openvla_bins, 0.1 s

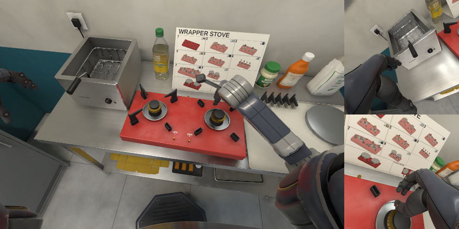R 182 -60 655, -11 46 88, 45 -77 45, 17, tips 15 31 124, 23 63 125, 6 63 125, -10 40 66, -22 39 60. L -424 -37 444, 0 54 84, -8 84 -54, 96, tips 15 12 123, 21 -106 124, 4 -106 125, -13 -107 122, -28 -104 102. Base. Head -7 57. Camera 666, 0 -54 -84

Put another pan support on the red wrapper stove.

150 126 132 127 137 143 47 128 128 128 128 128 128 128 128 128 128 128 128 128 128 128 128 128 128 128 128 128 255 128 128 128 128 128 128 128 128 128 128 128 128 128 128 128 128 128 128 128 128
